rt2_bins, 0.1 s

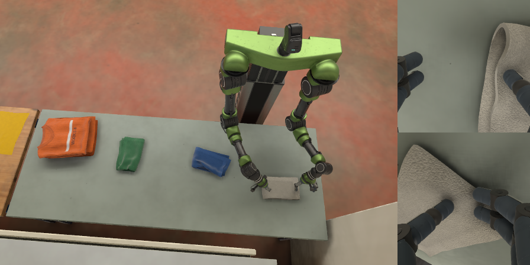R 512 78 830, 0 37 -93, -62 -73 -29, 21, tips 0 -20 146, 12 18 147, -12 18 147. L 505 336 845, 31 16 -94, 11 -98 -14, 90, tips 0 54 145, 12 -53 147, -12 -53 147. Base. Camera 961 -327 2599, -40 -3 -91, -10 99 2

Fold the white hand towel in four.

0 128 127 128 128 128 128 210 128 128 128 128 128 128 128 128 128 128 129 128 128 128 128 72 128 128 128 128 128 128 128 128 128 128 128 128
